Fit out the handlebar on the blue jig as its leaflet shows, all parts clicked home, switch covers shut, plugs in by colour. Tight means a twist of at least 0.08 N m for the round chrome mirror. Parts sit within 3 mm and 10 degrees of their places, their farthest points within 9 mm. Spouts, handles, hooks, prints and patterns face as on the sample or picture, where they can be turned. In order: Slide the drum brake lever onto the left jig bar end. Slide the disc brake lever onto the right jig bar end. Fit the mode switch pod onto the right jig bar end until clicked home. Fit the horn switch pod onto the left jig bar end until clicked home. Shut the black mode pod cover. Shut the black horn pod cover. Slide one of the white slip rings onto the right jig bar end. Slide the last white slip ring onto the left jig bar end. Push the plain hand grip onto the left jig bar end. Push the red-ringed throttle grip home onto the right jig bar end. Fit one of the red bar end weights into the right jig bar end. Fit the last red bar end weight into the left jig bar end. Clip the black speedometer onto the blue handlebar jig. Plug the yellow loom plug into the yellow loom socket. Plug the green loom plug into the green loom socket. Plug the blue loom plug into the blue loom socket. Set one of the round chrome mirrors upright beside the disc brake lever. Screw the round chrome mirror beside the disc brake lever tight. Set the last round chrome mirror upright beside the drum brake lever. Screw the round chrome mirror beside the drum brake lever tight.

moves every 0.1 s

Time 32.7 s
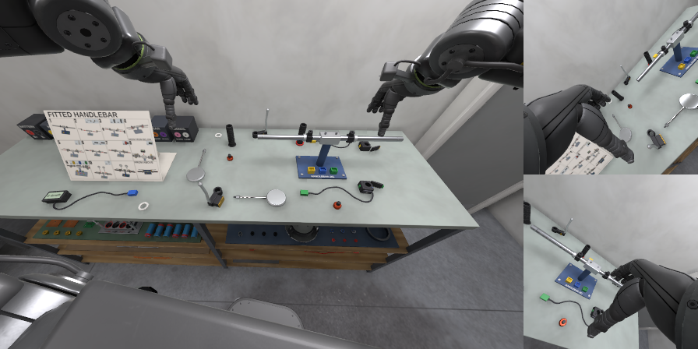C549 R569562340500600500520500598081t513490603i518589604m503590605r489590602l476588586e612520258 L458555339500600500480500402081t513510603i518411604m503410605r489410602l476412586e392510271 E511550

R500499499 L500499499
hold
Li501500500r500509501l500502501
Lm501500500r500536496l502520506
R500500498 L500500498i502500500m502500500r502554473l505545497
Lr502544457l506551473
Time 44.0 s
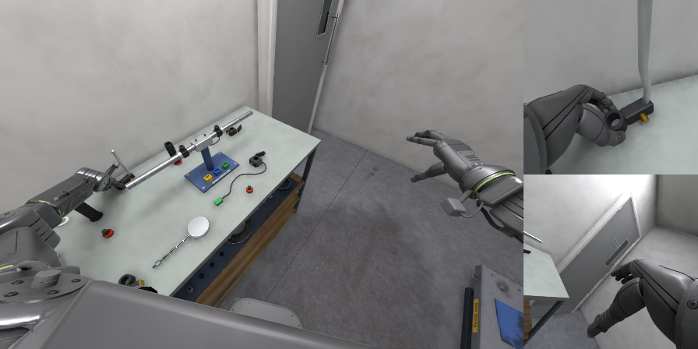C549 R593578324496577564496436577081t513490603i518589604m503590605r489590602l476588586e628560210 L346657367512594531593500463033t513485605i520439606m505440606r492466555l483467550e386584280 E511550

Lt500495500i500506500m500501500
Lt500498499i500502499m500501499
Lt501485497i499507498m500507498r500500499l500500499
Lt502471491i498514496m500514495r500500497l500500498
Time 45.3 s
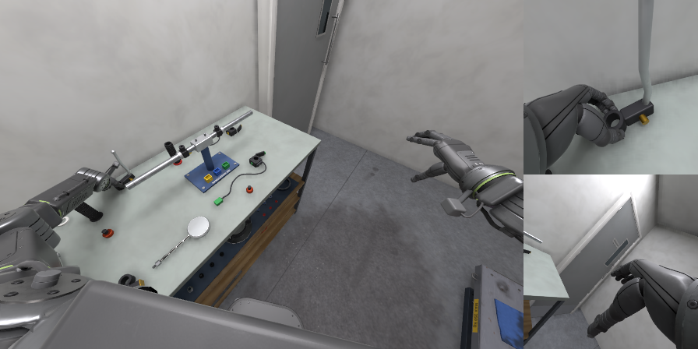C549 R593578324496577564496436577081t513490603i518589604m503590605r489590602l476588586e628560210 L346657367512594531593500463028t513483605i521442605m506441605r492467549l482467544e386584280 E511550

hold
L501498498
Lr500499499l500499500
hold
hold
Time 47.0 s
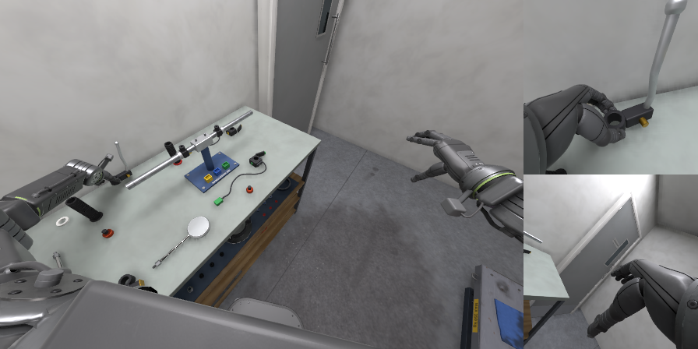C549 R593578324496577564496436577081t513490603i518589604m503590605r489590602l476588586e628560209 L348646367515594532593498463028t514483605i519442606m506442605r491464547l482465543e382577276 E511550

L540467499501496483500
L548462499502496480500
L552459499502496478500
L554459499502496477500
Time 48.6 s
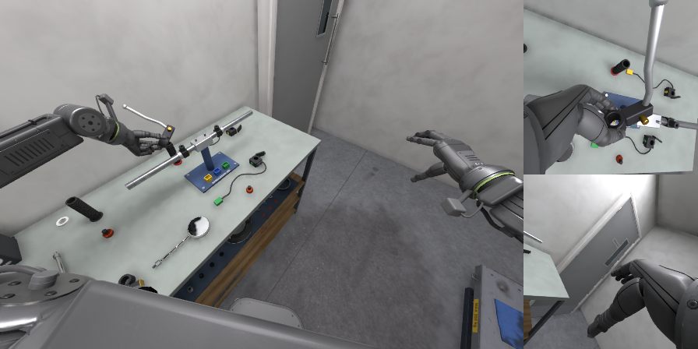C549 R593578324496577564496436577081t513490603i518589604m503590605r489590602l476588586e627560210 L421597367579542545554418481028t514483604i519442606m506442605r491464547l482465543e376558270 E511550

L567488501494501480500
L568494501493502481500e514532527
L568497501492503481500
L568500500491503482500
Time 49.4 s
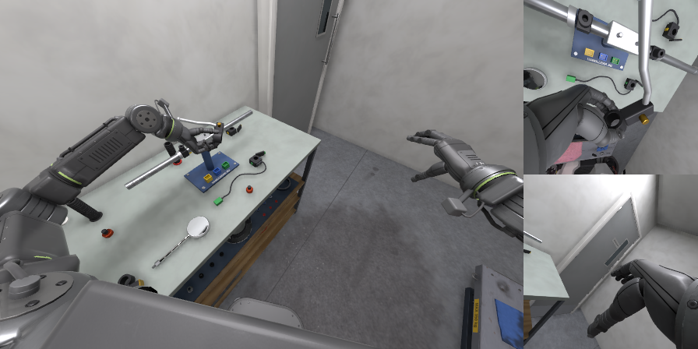C549 R592578324496577564496436577081t513490603i518589604m503590605r489590602l476588586e627560209 L466595367593513534514401498028t513482604i522443606m506441605r491464547l482465543e388579287 E511550

L556500499493503485500
L545500499494502488500
L527500499
L513500499499501496500
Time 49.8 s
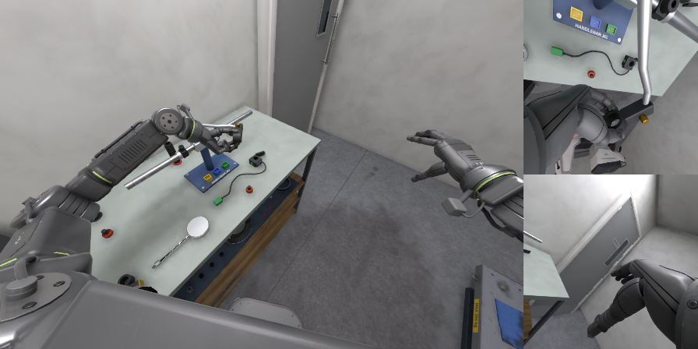C549 R592578324496577564496436577081t513490603i518589604m503590605r489590602l476588586e627560209 L480594367595503532502400505028t513482604i522443606m506441605r491464547l482465543e396586294 E511550

hold
hold
hold
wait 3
L499499498
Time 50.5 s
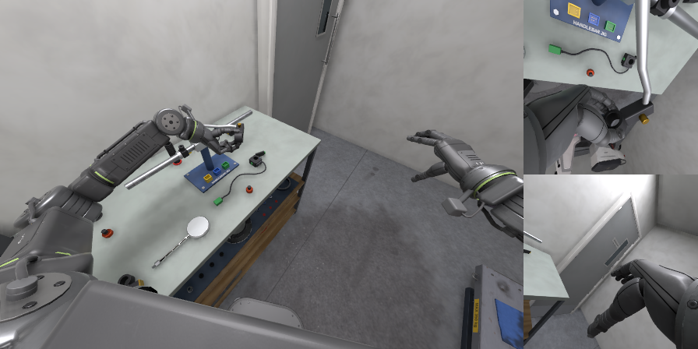C549 R592578324496577564496436577081t513490603i518589604m503590605r489590602l476588586e627560209 L481595367595502531501400504028t513482604i522443606m506441605r491464547l482465543e397586294 E511550

L498500498
Lt504465485
hold
hold
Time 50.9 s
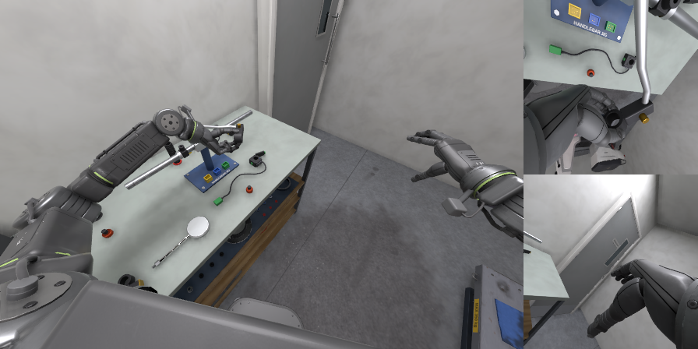C549 R592578324496577564496436577081t513490603i518589604m503590605r489590602l476588586e627560209 L481595367595502531501400504028t514482604i522442606m506441605r491464547l482465543e397586294 E511550

hold
B500498505
B501495513
B503492523
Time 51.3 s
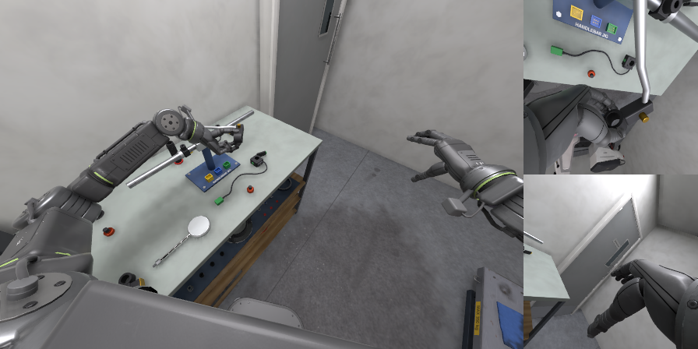C549 R593577324496577564496436577081t513490603i518589604m503590605r489590602l476588586e628560209 L481595367595502531501400504028t515482604i522442606m506441605r491464547l482465543e397586294 E511550

B504489533
L501499500 B505486542
B506483550
B507480557
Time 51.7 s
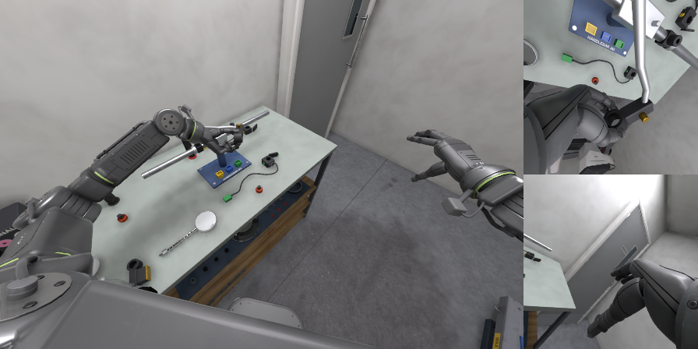C549 R593578324496577564496436577081t513490603i518589604m503590605r489590602l476588586e627560209 L481595367595502531501400504028t515482604i522442606m506441605r491464547l482465543e397586294 E511550

B507478564
B508476570
B509475575
B510473579
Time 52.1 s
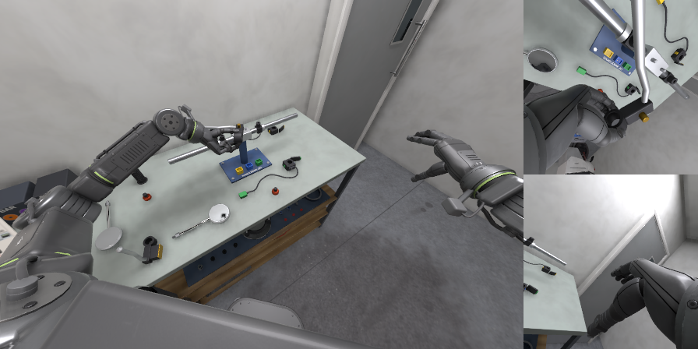C549 R592578324496577564496436577081t513490603i518589604m503590605r489590602l476588586e627560210 L481595367595502531501400504028t515482604i522442606m506441605r491464547l482465543e397586294 E511550

B510473581
B510472582
Lt501465485i496520492 B510472582
B511472582
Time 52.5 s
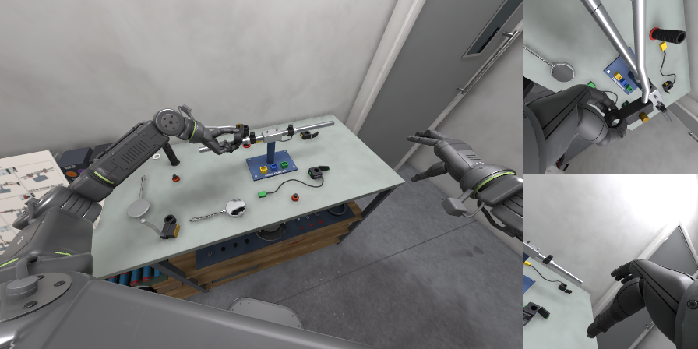C549 R592578324496577564496436577081t513490603i518589604m503590605r489590602l476588586e627560209 L481595367595502531501400504028t515482604i522442606m506441605r491464547l482465543e397586294 E511550

B510473580
B509474576
B509476571
B508478566
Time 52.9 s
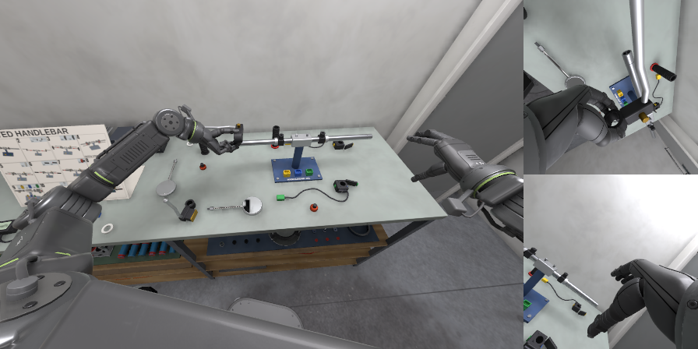C549 R592578324496577564496436577081t513490603i518589604m503590605r489590602l476588586e627560209 L481595367595502531501400504027t514482604i522443605m506441605r491464547l482465543e397586294 E511550

B507480560
B506482553
B505485545
B504488536
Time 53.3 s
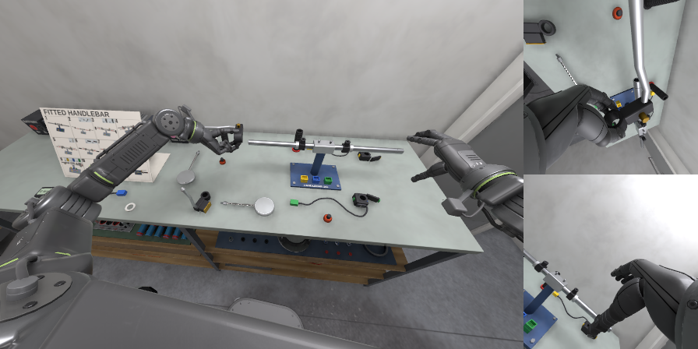C549 R592578324496577564496436577081t513490603i518589604m503590605r489590602l476588586e627560209 L481595367595502531501400504027t514482604i522443605m506441605r491464547l482465543e397586294 E511550

B503491526
B502494517
hold
hold
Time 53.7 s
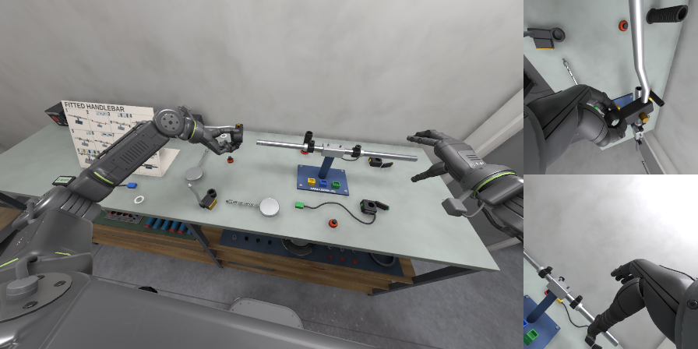C549 R592578323496577564496436577081t513490603i518589604m503590605r489590602l476588586e627560209 L481595367595502531501400504027t514482604i522443605m506441605r491464547l482465543e397586294 E511550

hold
hold
hold
hold
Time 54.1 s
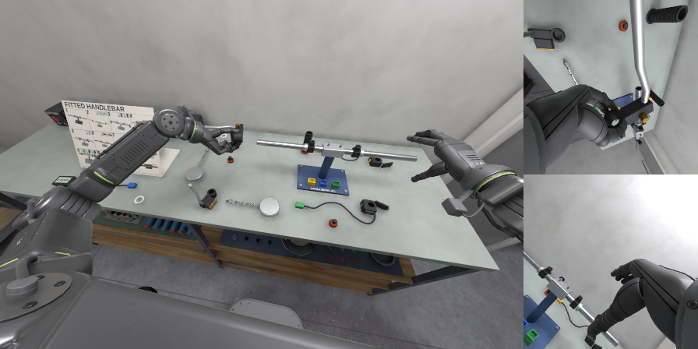C549 R592578324496577564496436577081t513490603i518589604m503590605r489590602l476588586e627560209 L481595367595502531501400504027t514482604i522443605m506441605r491464547l482465543e397586294 E511550

L499508514500498499500
L499518529500497498500
L504530542500497498500
L510538548
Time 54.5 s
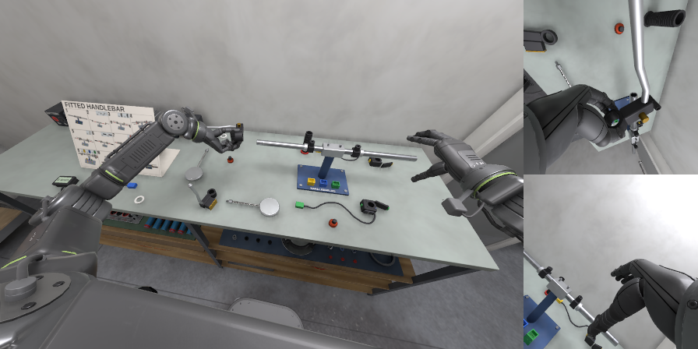C549 R592577324496577564496436577081t513490603i518589604m503590605r489590602l476588586e627560210 L481600375594500533499400505027t514482604i522443605m506441605r491464547l482465543e402589297 E511550

L518543547
L522545542501499501500
L522540533501499502500
L519533523501500503500
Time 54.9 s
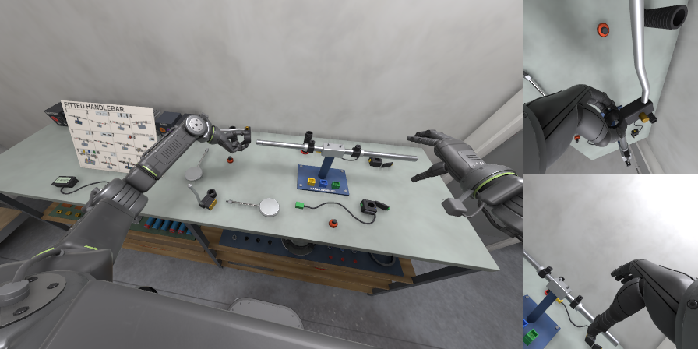C549 R592578323496577564496436577081t513490603i518589604m503590605r489590602l476588586e627560209 L487614389594500534499400504027t514482604i522443605m506441605r491464547l482465543e417593305 E511550

L512521513
hold
hold
L500500499
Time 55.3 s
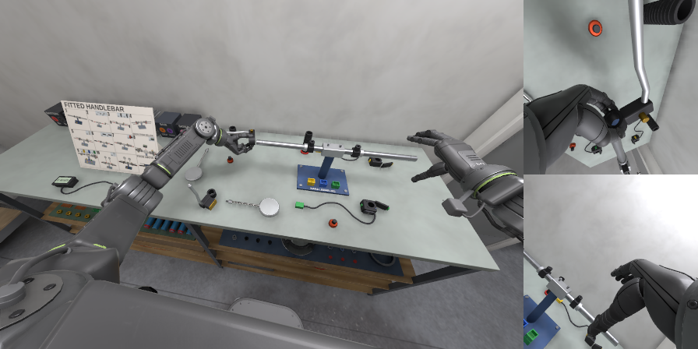C549 R592578323496577564496436577081t513490603i518589604m503590605r489590602l476588586e627560209 L490620393594502533501400504027t514482604i522443605m506441605r491464547l482465543e423594307 E511550

hold
hold
L499499498501504500500
L497498498502508501500
L496498497503512501500
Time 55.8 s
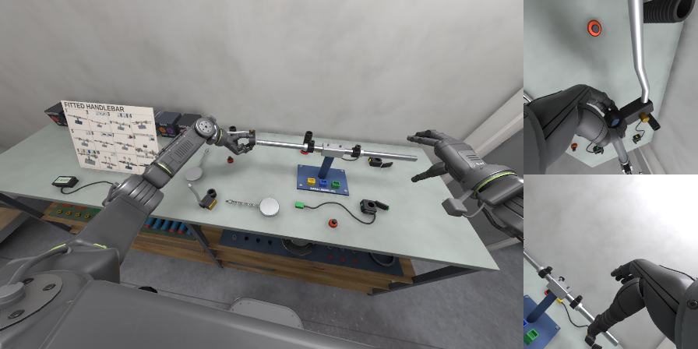C549 R592578323496577564496436577081t513490603i518589604m503590605r489590602l476588586e627560209 L491620393595502530501400503027t514482604i522443605m506441605r491464547l482465543e424594308 E511550

L496497497504513501500
L497498497504512500500
L497498497503510500500
L498498498
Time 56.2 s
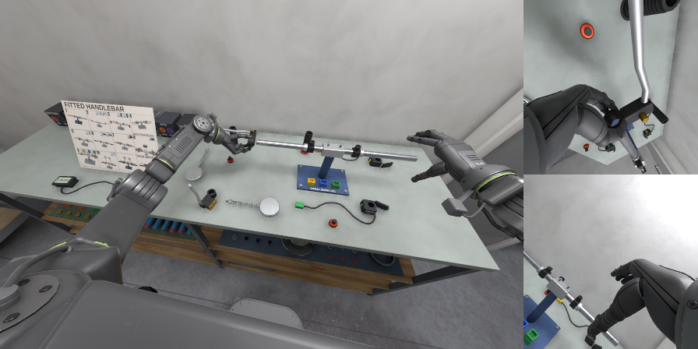C549 R592578323496577564496436577081t513490603i518589604m503590605r489590602l476588586e627560209 L490619392599502516502400499027t514482604i522443605m506441605r491464547l482465543e427592310 E511550

hold
L499499499501501500500
Lt501465486i495521492
hold
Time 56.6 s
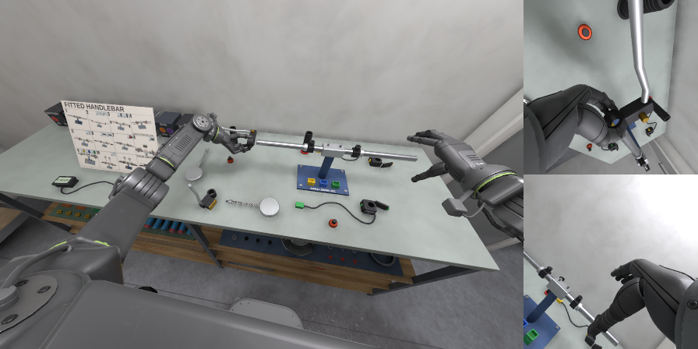C549 R592578323496577564496436577081t513490603i518589604m503590605r489590602l476588586e627560209 L489619392599501514502400498028t514482604i521442605m506441605r491464547l482465543e428591311 E511550

hold
L501499498i498520493
L503499498501501500500
L505499497
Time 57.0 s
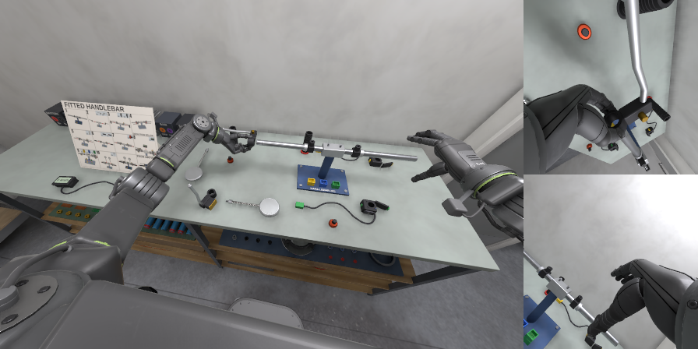C549 R592578323496577564496436577081t513490603i518589604m503590605r489590602l476588586e627560209 L490619391599501513502400498028t514482604i519442605m505441605r491464547l482465543e428591311 E511550

L506499497501502500500
L507499497
L507499498
L507498498
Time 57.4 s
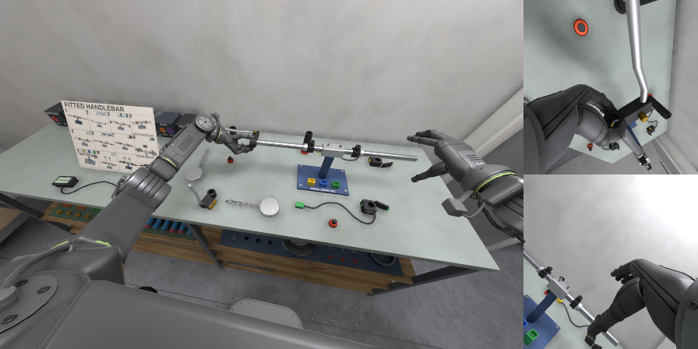C549 R592578323496577564496436577081t513490603i518589604m503590605r489590602l476588586e627560209 L492619391599501512502400498028t514482604i519442605m505441605r491464547l482465543e429591311 E511550

L506498498
L507499497
L507499497
L506499497
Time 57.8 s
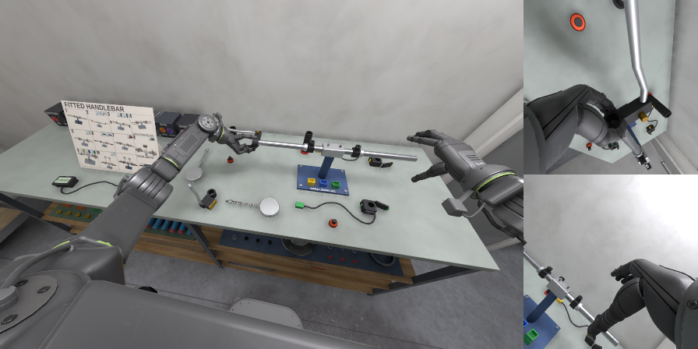C549 R592578323496577564496436577081t513490603i518589604m503590605r489590602l476588586e627560209 L495619390599501512502400498028t514482604i519442605m505441605r491464547l482465543e430592311 E511550

L504499498
hold
Lt500465486
hold
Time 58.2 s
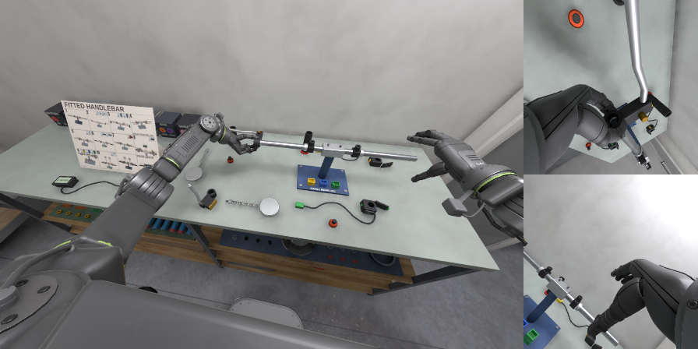C549 R592578323496577564496436577081t513490603i518589604m503590605r489590602l476588586e627560209 L496619390599501512502400498028t514482604i519442605m505441605r491464547l482465543e430592311 E511550

hold
L505499497500495500500
L510499496500490499500
L513500494500484499500
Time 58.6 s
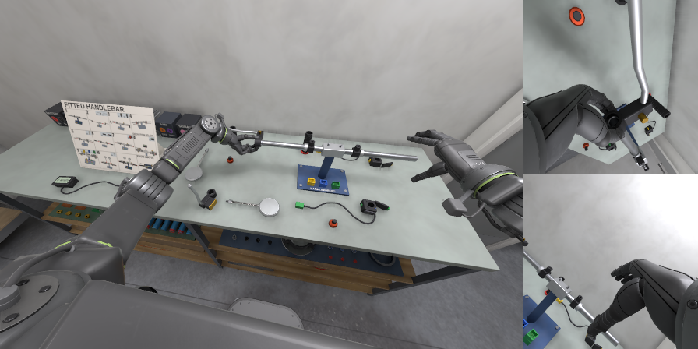C549 R592578323496577564496436577081t513490603i518589604m503590605r489590602l476588586e627560209 L497619390599501516502400498028t513482604i519442605m505441605r491464547l482465543e429593310 E511550

L513500493500481499500e484511488
L516500493501480499500
L521500492501483499500
L531499492501488499500
